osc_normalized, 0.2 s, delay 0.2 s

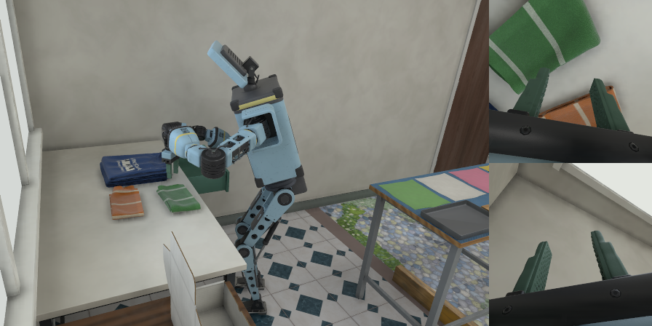R 559 -268 996, 98 11 13, -18 66 73, 49. L 421 297 981, 0 0 -100, 33 94 0, 49. Base. Camera 144 1921 1769, -3 -91 -40, -100 0 6

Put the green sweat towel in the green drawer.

[0.107, 0.412, -0.011, 0.064, 0.187, 0.190, 0.12, 0.000, 0.000, 0.000, 0.000, 0.000, 0.000, 0.10, 0.000, 0.000, 0.000]
